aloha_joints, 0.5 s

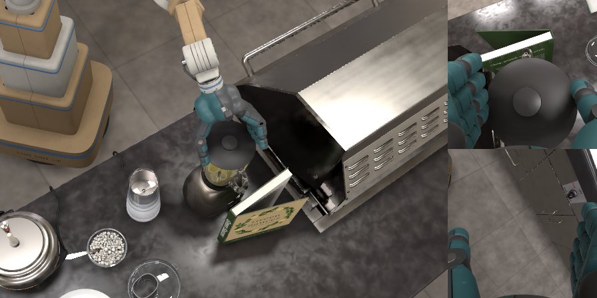R joints 41 30 78 53 -100 -1, 653 -257 198, 23 40 -89, 93 18 33, 156, tips 0 -96 181, 43 93 184, 14 93 184, -14 93 184, -43 93 184. L joints 38 72 62 -140 80 -80, 586 805 378, 42 48 -77, 55 -81 -21, 126, tips 0 86 178, 43 -66 183, 14 -66 183, -14 -66 183, -43 -66 183. Torso joints 676. Camera 1264 707 1739, -44 5 -90, -16 98 13
[0.668, 1.249, 1.077, -2.444, 1.403, -1.395, 0.81, 0.000, 0.086, 0.178, 0.043, -0.066, 0.183, 0.014, -0.066, 0.183, -0.014, -0.066, 0.183, -0.043, -0.066, 0.183, 0.712, 0.519, 1.356, 0.923, -1.742, -0.016, 1.00, 0.000, -0.096, 0.181, 0.043, 0.093, 0.184, 0.014, 0.093, 0.184, -0.014, 0.093, 0.184, -0.043, 0.093, 0.184, 0.676]

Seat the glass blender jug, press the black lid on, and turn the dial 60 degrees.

[0.647, 1.232, 1.065, -2.448, 1.372, -1.393, 0.73, 0.000, 0.072, 0.181, 0.043, -0.060, 0.184, 0.014, -0.060, 0.184, -0.014, -0.060, 0.184, -0.043, -0.058, 0.184, 0.718, 0.513, 1.346, 0.915, -1.741, -0.019, 1.00, 0.000, -0.096, 0.181, 0.043, 0.093, 0.184, 0.014, 0.093, 0.184, -0.014, 0.093, 0.184, -0.043, 0.093, 0.184, 0.676]
